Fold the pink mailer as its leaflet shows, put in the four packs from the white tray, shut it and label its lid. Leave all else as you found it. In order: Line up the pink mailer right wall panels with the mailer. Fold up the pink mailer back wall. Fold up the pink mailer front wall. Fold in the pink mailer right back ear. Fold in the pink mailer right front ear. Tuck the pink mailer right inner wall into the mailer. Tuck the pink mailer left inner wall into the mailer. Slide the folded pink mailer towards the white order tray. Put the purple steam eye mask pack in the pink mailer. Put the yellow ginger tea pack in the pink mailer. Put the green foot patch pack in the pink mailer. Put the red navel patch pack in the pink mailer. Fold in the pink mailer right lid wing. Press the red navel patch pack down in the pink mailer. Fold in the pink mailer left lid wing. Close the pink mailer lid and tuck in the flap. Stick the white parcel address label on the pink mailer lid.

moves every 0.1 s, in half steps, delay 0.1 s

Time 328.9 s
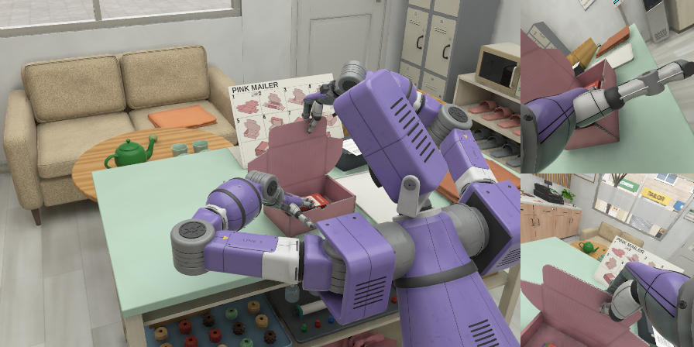C529 R535653592478597496452493588000t516537624i520549625m506550625r487549622e625638559 L521711545503600506433506426096t622498532i527358599m506344598r484356598e464665462

Li499500500m499511512r500508508
Li498500500m497511512r498507508
Li497500500m496511512r496507507
Lm496511512r496508508
R502502499508502503500 Li500501500r497510510
R504502496521502512500 Li501500500r499510510
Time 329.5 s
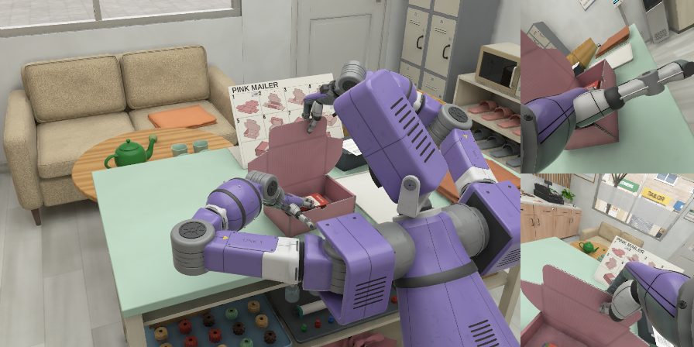C529 R535653592478597496452493588000t516537624i520549625m506550625r487549622e625638559 L521711545503600506433506426096t622498532i525358599m503343597r481356598e464665462

R508504489534502519500 Li502500500m500511512r501511511
R509506487542500521500 Lm502511512r503510510
R510510488545500522500e555522503 Lm503511512r504510510
R506514490546500524500e549530504 Lm504511512r505510510
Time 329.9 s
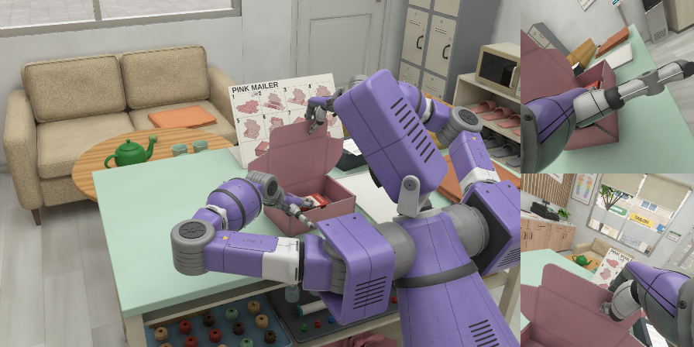C529 R536653591467593518455468584000t516538623i520550625m506550625r487549622e635641560 L521711545503600506433506426096t622498532i526359599m503344598r481356598e464665462

R504518496544502525500e532538506 Lm504511512r504510509
R502522499546502524500e528548506 Lm503511512e504492516
R501528502546500524500e518556509 Lm501511512r502509509e504490516
R498532505546500524500 Lm499511512r501510510
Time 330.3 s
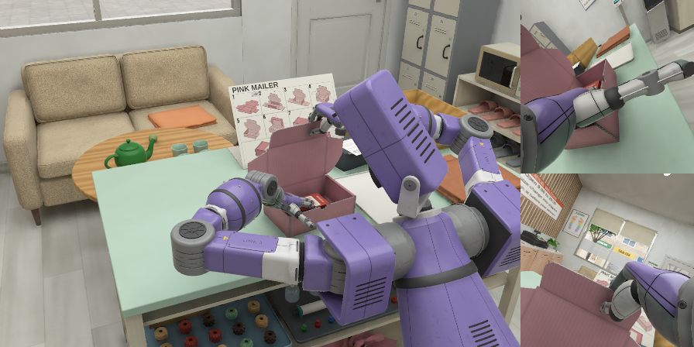C529 R536654589452574546464435567000t516538623i520551625m506550625r487550622e643648561 L521711545503600506434507426096t622498532i527359599m506344598r484356598e464664462

R494538514543502523500t502528487i498478489m499491495r501493497 Lm498511512r499510510
R488544526543502523500 Lm497511512r498511510
R484552535543502523500e487584506 Lm497511512
R480560541543500523500i497478489r502491496e481584503
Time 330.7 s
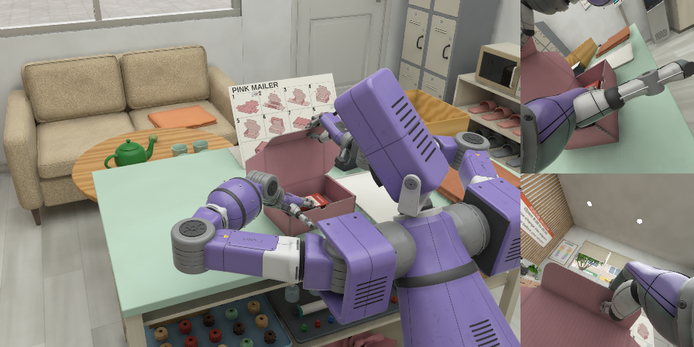C529 R535656591441546566478412541000t516539623i522551626m505551625r487550622e644662563 L521710545503600506433506426096t622498532i527359599m504344598r482356598e464664462

R478566545538500521500e473580500 Lm499511512
R478566545531502518500e467570497 Lm500511512r502510510
R483552533521502512500 Lm502511512r503510510
R491534518510500506500 Lm503511512r504510510
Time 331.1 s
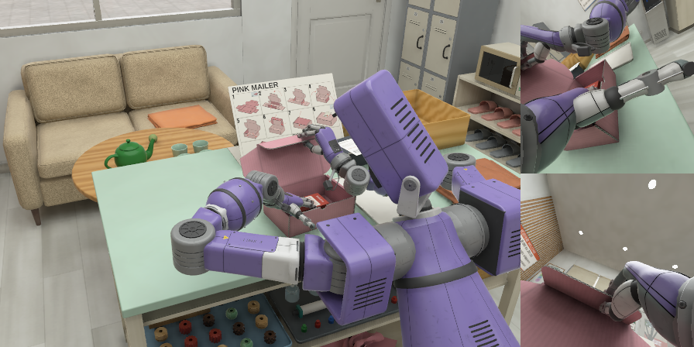C529 R531665599436515575493401514000t515538624i521550625m505551625r486550623e639677563 L521710545503600506433507426096t622498532i527359599m503344599r481357599e464664462

Lm503511512r504511510
R498514505497500499500i498481490m500491496r503490495 Lr503510510
Lm501511512
Lm500511512r501510510
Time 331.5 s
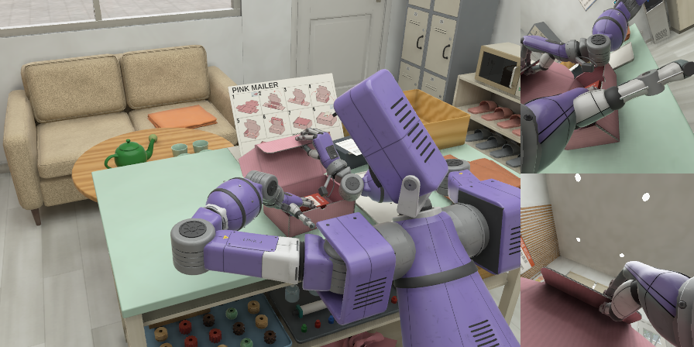C529 R530667601435509576496400508000t515538624i521549625m504550625r487550623e637680563 L521710545503600506433507426096t622498532i527359599m506344599r484356599e464664462

Lm498511512r500509508
Lm497511512r499507507
Lm497511512r498507506
Lr498508508
Lm498511512r499509508
Lm499511512r501510510
Lm501511512r502511510
Lm502511512r503510509
Lm503511512r504510509
Lm503511512r504508508
Lr503505506
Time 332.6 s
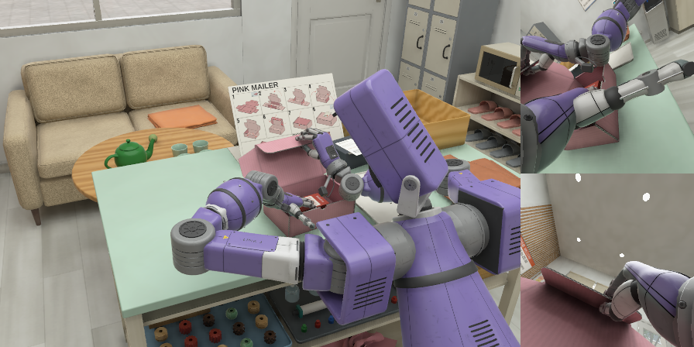C529 R530667601435509576496400508000t515538624i520549625m503550625r487550622e637680563 L521710545503600506433507426096t622498532i527359599m505344599r483357598e464664462

R502508499495500498500t501516494i500490496m501496498r501495498 Lr502504505
R505500493488500495500t501500500i500499500m500499500r500499500 Lm500511512r501504505
R512488483480502492500t500499500i500501500m500501500r500501500 Lm499511512r499506507
R517472471473502487500t500499500i499502500m500502500r500502500 Lm497511512r498508509
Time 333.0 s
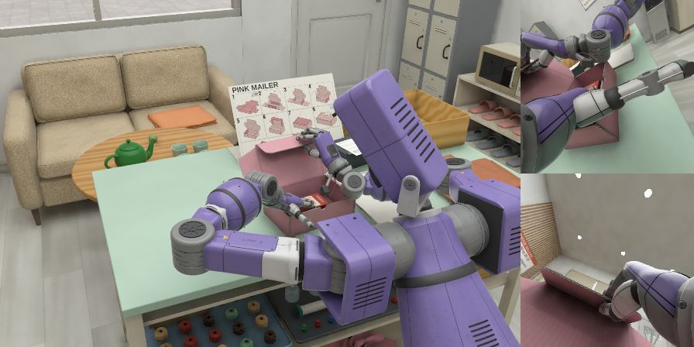C529 R531666600436514575493401512000t515536624i521551626m503551626r487551623e638679563 L521711545503600506434506426096t622498532i527359599m506343598r484355598e464664462

R521466462470500486500t500499499i500502499m500502499r500502500e530448503 Lm497511512r498509509
R524468454470500486500t500498499i499502499m500502499r500502500 Lm497511512r497505505
R528472450475500486500t500492500i500510499m500509500r501510499 Lr498501500
R529470443478500487500t500487501i500516500m500517500r500518498 Lm499511512
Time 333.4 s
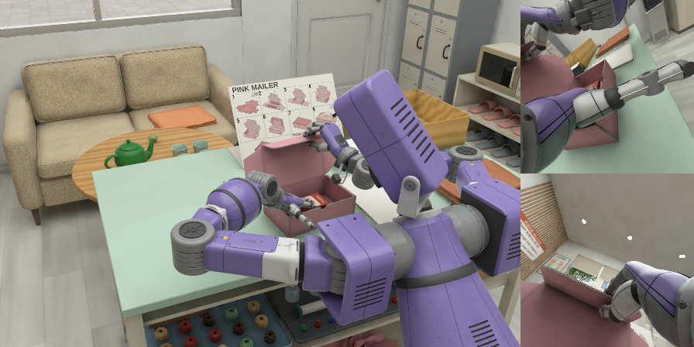C529 R536660590438534571484406531005t515534623i520554625m503555625r487555623e643670563 L521711545503600506433507426096t622498532i527359599m503343598r481355598e464664462

R535466436484500490500t500484501i500519500m500518500r501520499e522454495 Lm500511512r501503502
R536462430490500494500t500490501i501513501m500513500r500512499e515456495 Lm502511512r502507507
R550466452493490490500t500496500m501506500r500505500e558462482 Lm503511512r504509509
R572478493493472481500e626472452 Lm503511512r503506507
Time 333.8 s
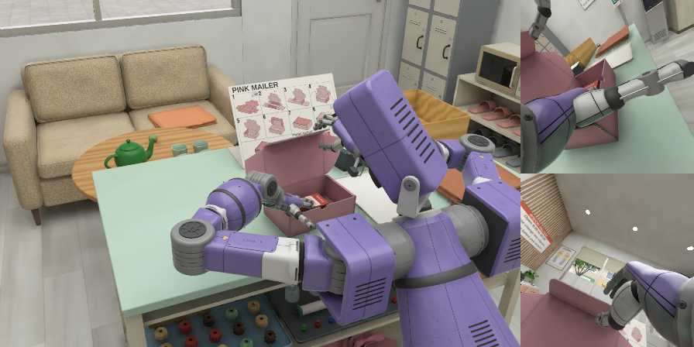C529 R544653576440545566478411540040t515519625i521574625m503574625r488574621e648661562 L521711545503600506433506426096t622498532i527359599m504342597r482355596e464664462

R586488524493460477500e656488428 Lr503504505
R582496535491458478500e636500423 Lm501511512r501504505
R573498537491460478500 Lm500511512r500504505
R562500538493464481500 Lm499511512r499504505
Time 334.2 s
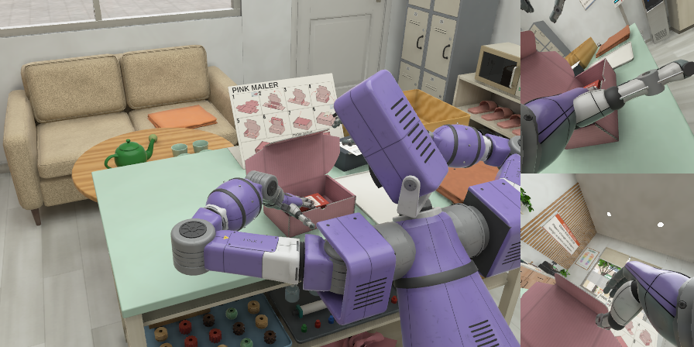C529 R560652580434559547453419536040t515519624i521575626m504575625r487575622e674658550 L521711545503600506434506426096t622498532i527359599m505343597r484354596e464664462

R546504533495474487500 Lm498511512r498505506
R533512530496484488500 Lm497511512r498506507
R529518530495488487500 Lr498508509
R529518530495486487500e506490490 Lr499511511
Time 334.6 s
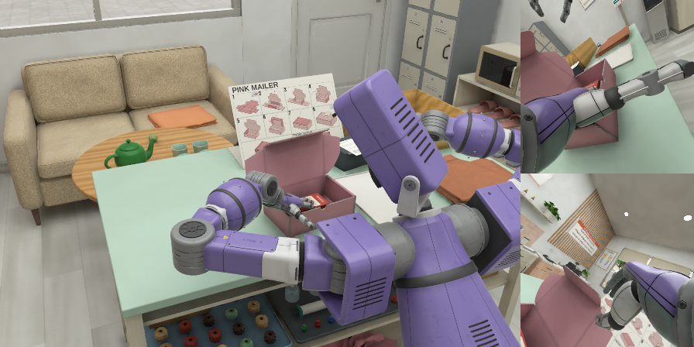C529 R569653585434567533439426529040t515519624i521575626m504575625r487575622e685654541 L521711545503600506433506426096t622498532i527359599m504343597r482354597e464664462

R532526537494484483500e501512502 Lm500511512r500510510
R537540546492482475500e492528515 Lm501511512r501508509
R541552551492478471500 Lm502511512r503508509
R547558557491476469500 Lm503511512r503507507
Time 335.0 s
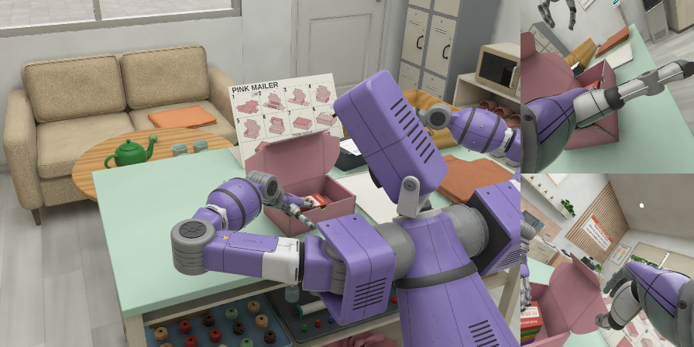C529 R577660593442578523426437524040t515519624i521575626m504575625r487575622e685655541 L521711545503600506433506426096t622498532i527359599m504344598r482355598e464664462

R548560561490474467500 Lr503500500
R550562564489474465500 Lr502497496
R546558560492476466500 Lr501499498
R537546546494482474500 Lm500511512r499499498
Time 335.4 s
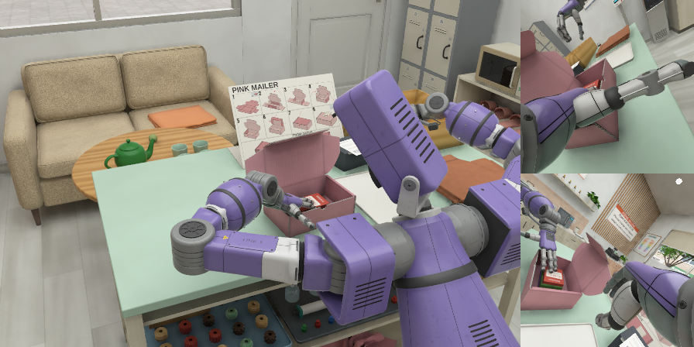C529 R588673605459591507410458512040t515519624i521575626m504575625r487575622e678658547 L521711545503600505433506426096t622498532i527359599m505342596r484352595e464664462

R524530530495488482500 Lm499511512r498502502
R512516514 Lm498511512r497507508
R503506505 Lm498511512r497511511
Lm498510512r497511511
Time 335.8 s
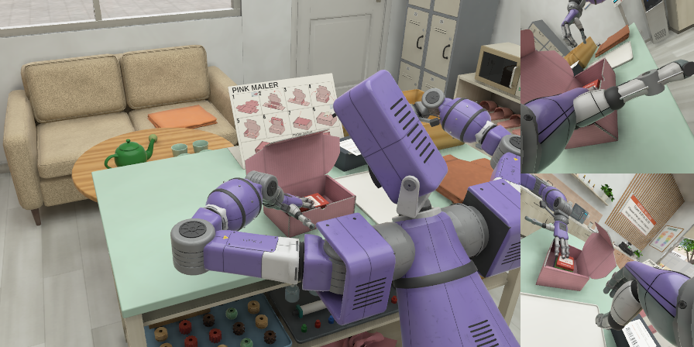C529 R593679610468595502405468506040t515519624i521575626m504575625r487575622e671658552 L521711545503600505433506426096t622498532i527359599m504342595r482353594e464664463

Lm499509511r498511511
Rt510489500i500511500m500509500r500510500 Lm500508510r500509509
Rt512480501i499514500m500514502r501514501 Lm502508510r501507508
Rt511479500i500514500m500514502r501514500 Lm503509511r503506507
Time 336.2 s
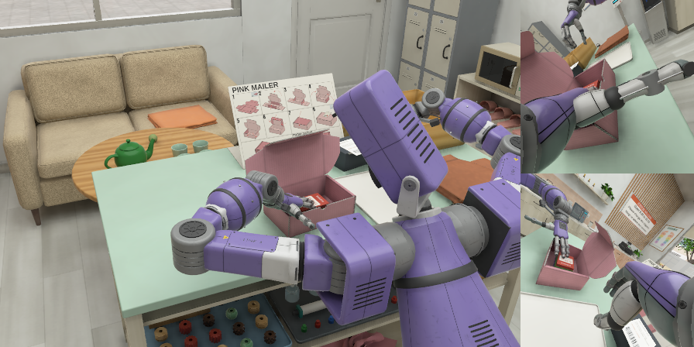C529 R593679610468595502405468506051t520513625i521580626m504580626r487580622e671658552 L521711545503600506433506426096t622498532i527359599m503343596r481354596e464664463

Rt511476496i501514498m500514500r499514499 Lm504510511r503505507
Rt511477493i502514498m500515500r498514498 Lm504511512r503506507
Rt511479492i502514497m500515499r498514498 Lr503509510
Rt512484491i502514496m500515498r499514497 Lm502511512r501509510
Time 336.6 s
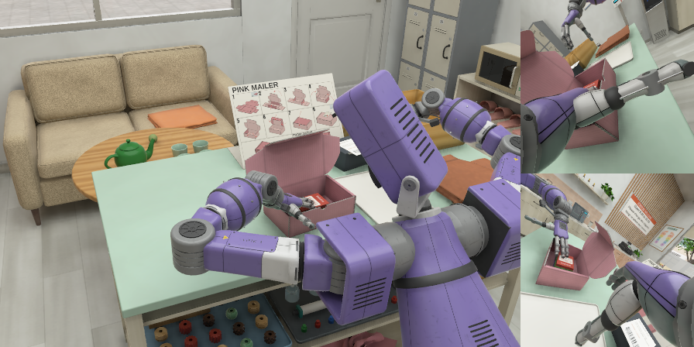C529 R593679610468595502405468506096t535483621i522599624m504599627r486599621e671658552 L521711545503600505433506426096t622498532i527359599m506343596r484354596e464664463

Rt513488490i501514495m500515496r499514496 Lm500511512r500511511
Rt513489490i501513495m500515496r499514495 Li499499500m499510512r499510510
Rt513493491i501513494m500514495r499513494 Lm498510511r498509509
Rt512498494i501513493m500514494r499513493 Lm498510511r497510510
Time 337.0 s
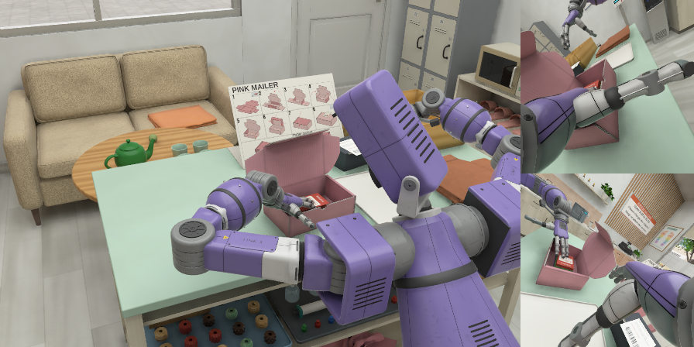C529 R593679610468595502405468506096t552470610i524617618m504619623r485617616e671658552 L521711545503600506433506426096t622498532i527358599m505343597r483355597e464664463

Rt513500493i501512492m500514493r499513492 Lm498511512r498511511
Rt514500492i501510493m500513492r499511493
R497504504499500498500t512500492i501508493m500511493r499508495 Lm500511512r500511511
R496518513500498496500t509501495i501508493m500508496r499505496e489492505 Lm501511512r501510510
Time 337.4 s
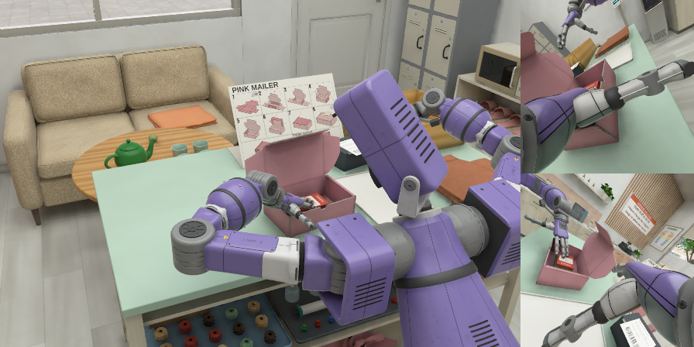C529 R593679610468595502405468506096t569470601i525632609m504636614r484633607e671658552 L521711545503600506433506426096t622498532i526358599m503344598r481355598e464664463

R493536526499496494500t509502494i501507493m500505497r499504497e472500516 Lm503511512r503510510
R490560543500492491500t508501494i501506493m500504497r500504497e453512526 Lm504511512r504510510
R482576549499490489500t510502493m500505497 Lr504510510
R467570537500490491500t507502495m500503498r500503498 Lm503511512
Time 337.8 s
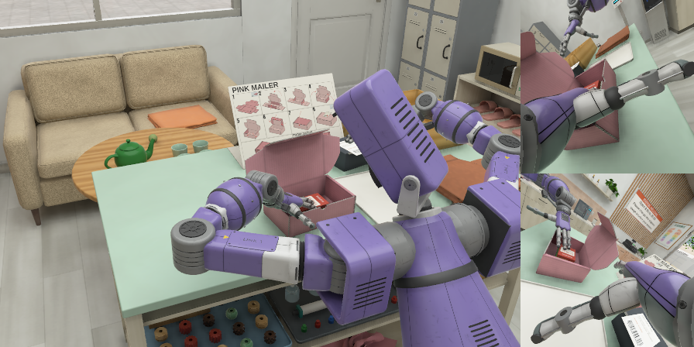C529 R592688616473596501404473502096t580472594i526640601m504644609r483639603e665658555 L521711545503600506433506426096t622498532i526358599m505344598r483355598e464664463

R449552514501490497500t508502494m500503499 Li501497496r502510510
R440536497502490504500t509502492m500503498r500503498 Li500496495m501511512r500510510
R445524483501488506500t508502492m500504497 Li500496495m499511512r499510510
R478510471500482504500t509502489r500501499 Li499501501m498511512r498511510
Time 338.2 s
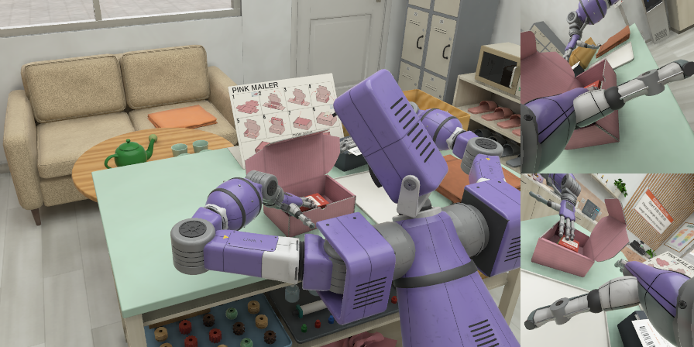C529 R581698618474596499404474495096t592477587i527641599m504649607r483642600e654663561 L521711545503600506433506426096t622498532i527355595m506344598r484355598e464664463

R512500458499478503500t509502489e523500493 Lm497511512r497511510
R523494444498476501500t507503492i500500501e541494484 Li500503504
R512492431500478500500t506503492i500497504 Li500502503r499511511
R504492424500486500500t507503490i502496505 Li500502502r500511510
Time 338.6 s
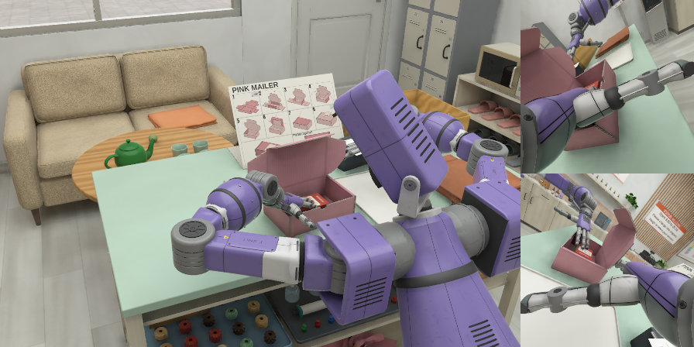C529 R583698608473596494406472480096t602481575i524641600m504651605r483643600e657664560 L521711545503600506433507426096t622498532i526357598m503344598r481356598e464664463

R500492428t506503491i506499501 Li500500499m501511512r502511510
R481488440t505503492i511503497 Li500500499m502511512r503511511
R456486457t506504489i509506493 Li500500499m503511512r504510510
R436488474500502500500t506504489i500503496m507503496e479488511 Li500500501m504511512r504509509
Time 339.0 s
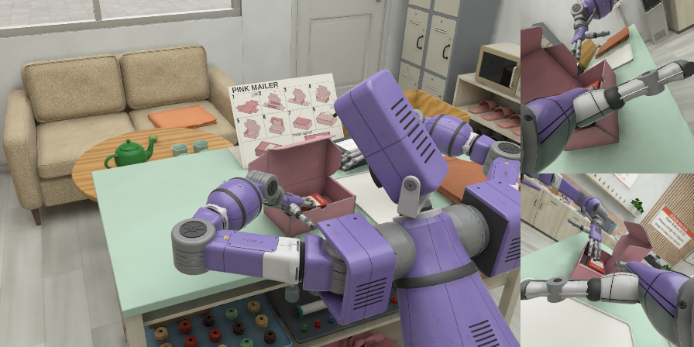C529 R581696594473596494407472478096t610485564i531640601m501649607r483643600e667664555 L521710545503600506433507426096t622498532i526358598m504344599r482356598e464664463

R427496483500506500500t505505490i495502498m509505495e471484513 Li500500501r504511510
R429504493500510500500t505505486i495503496m509506492 Lm502511512r502511510
R436512498500512500500t504504486m501502498r499502499 Li500500499m501511512r501511511
R453514501500510500500t503504490i499502497m496498502r498503498 Li500498497m499511512r499511510
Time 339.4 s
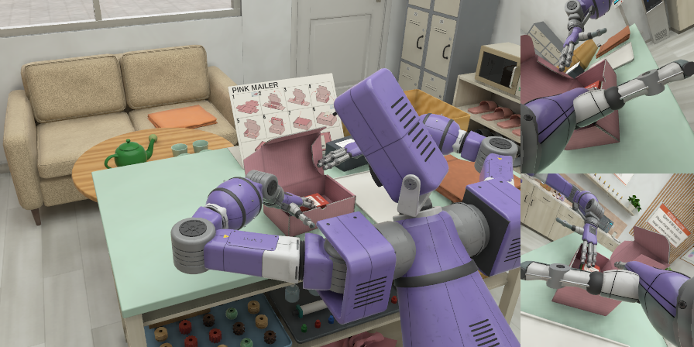C529 R567695591473596495405472483096t617493549i527642599m511654601r484642601e662661557 L521710545503600506433506426096t622498532i527358599m506344599r484356598e464664463

R472506503500506500500t503504492i500503497m494497504r497502497 Li499497496m498511512r499511510
R488502504t502503493r495503495 Li499500500m498511512r498511510
Rt502503491r494504495 Li500502502m498511512r498511510
Rt501500491i500499502r494504495 Li500502503
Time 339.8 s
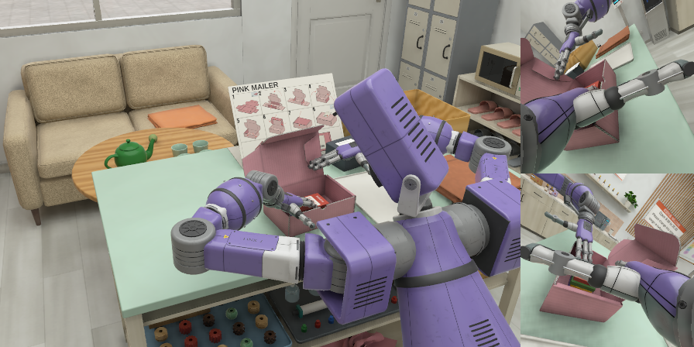C529 R562696591472596496405472486096t621500539i527644597m505651604r483643600e658661559 L521710545503600506433507426096t622498532i526357597m504344599r482356599e464664462

Rr495504495 Lm500511512r500510510
Rr497504495 Li500501501m501511512r501510509
Ri500502498r499504495 Lm502511512r503509509
Rr501504495 Lm503511512r504510510
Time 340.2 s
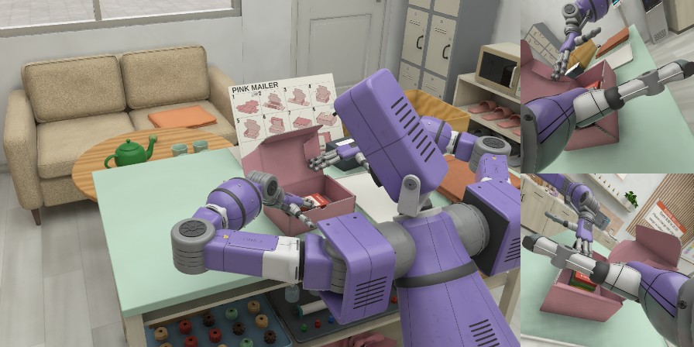C529 R562696591472596496405472486096t623505534i527641600m505651604r480647595e658662559 L521710545503600506433507426096t622498532i526359600m503344599r482356598e464664462

Rr503503495 Lm504511512r504509509
Ri500499500r503503496 Lr503510510
Ri500498501r502498502 Lm502511512r502511510
Ri500498502r500492510 Lm501511512r501511510
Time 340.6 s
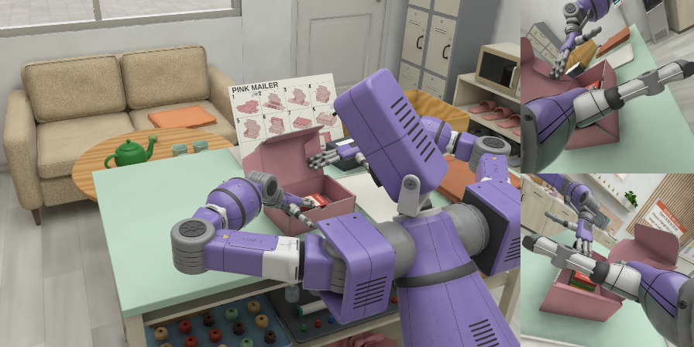C529 R561696591472596496405472486096t623505534i527643598m505651604r485651589e658661559 L521711545503600506433507426096t622498532i526359599m506344599r484356598e464664462

Rr497490512 Li500499500m499511512r500511511
Rr494489511 Li499500501m498511512r499511510
Rr492488511 Lm498511512r498511511
Rr492490509 Li500501500m498511512r498511510
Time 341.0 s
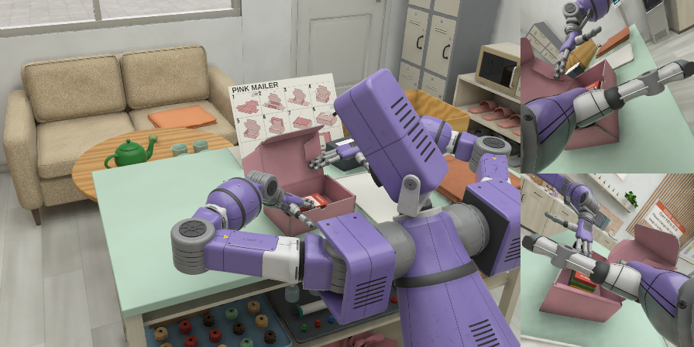C529 R562696591472596496405472486096t623505534i527642599m505651604r483641602e658661559 L521710545503600506433507426096t622498532i526358599m504344599r483356598e464664462

Rr493496504 Li501499498
R499504503r496503498 Li501497497m500511512r500511510
Rr499509491 Lm501511512r501511510
Rr503509491 Lm502511512r503511510
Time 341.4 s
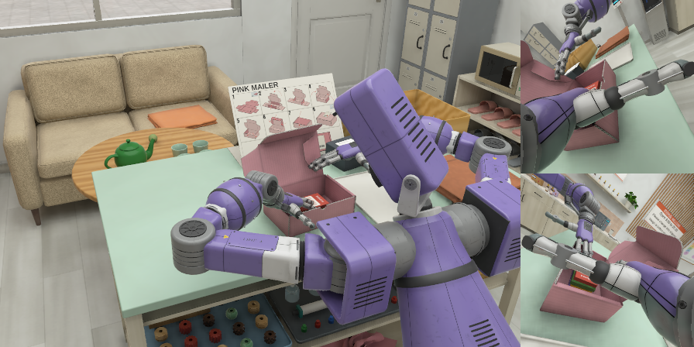C529 R562696591472596496405472486096t623504534i527641599m505651604r479638606e658662559 L521710545503600506433507426096t622498532i527358599m503344599r481356599e464664462

Rr507505495 Li500501500m503511512r504511510
Rr507505494 Li500502502m504511512r504510510
Rr505504495 Lr503510509
R507500501500498500500r499504495 Lm502511512r502509509
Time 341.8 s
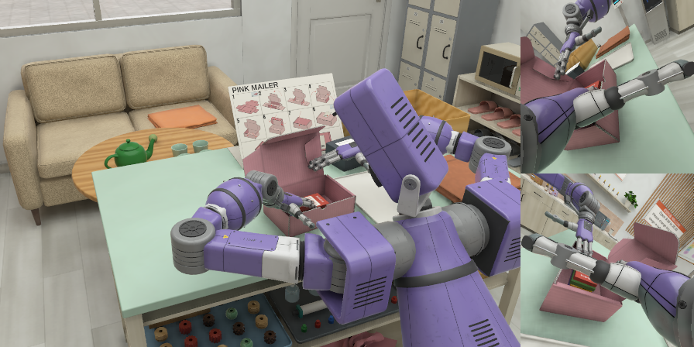C529 R562696591472596496405472486096t623504534i527641599m505651604r488645597e658662559 L521710545503600506433507426096t622498532i527358599m505344599r484356598e464664462

R521496501500496500500r492503495 Lm501511512r500510510
R545492504500492500500r489503495 Lm499511512r499510510
R564490506499488498500r489503495 Li499500500m498511512r498511511
R572492515497488499500r489503495e528502488 Lm497511512r498511510
